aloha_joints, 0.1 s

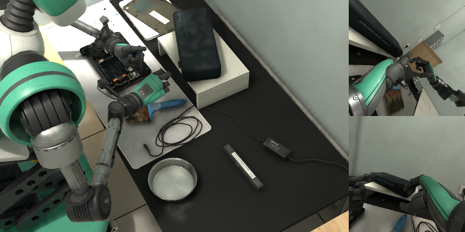R joints 29 23 -55 105 111 36 -69, 534 52 146, 57 48 -67, 79 -7 61, 32, tips 15 23 125, 24 70 125, 6 70 125, -10 40 66, -21 39 59. L joints 56 48 -70 62 -2 71 130, 485 157 131, -41 -91 5, -91 41 -2, 0, tips 67 -95 80, 23 -42 60, 5 -41 60, -12 -35 48, -29 -44 57. Torso joints 6. Camera 126 -988 1412, 24 56 -79, 88 -47 -6
[0.973, 0.833, -1.225, 1.085, -0.032, 1.244, 2.277, 0.00, 0.067, -0.095, 0.080, 0.023, -0.042, 0.060, 0.005, -0.041, 0.060, -0.012, -0.035, 0.048, -0.029, -0.044, 0.057, 0.508, 0.407, -0.963, 1.836, 1.937, 0.631, -1.209, 0.33, 0.015, 0.023, 0.125, 0.024, 0.070, 0.125, 0.006, 0.070, 0.125, -0.010, 0.040, 0.066, -0.021, 0.039, 0.059, 0.006]

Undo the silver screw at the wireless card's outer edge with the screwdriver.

[1.071, 0.747, -1.290, 0.912, -0.141, 1.444, 2.337, 0.00, 0.065, -0.096, 0.079, 0.023, -0.045, 0.056, 0.005, -0.044, 0.056, -0.012, -0.038, 0.047, -0.029, -0.045, 0.057, 0.509, 0.407, -0.963, 1.835, 1.939, 0.630, -1.210, 0.33, 0.015, 0.023, 0.124, 0.024, 0.069, 0.125, 0.006, 0.070, 0.125, -0.010, 0.041, 0.066, -0.021, 0.039, 0.059, 0.006]
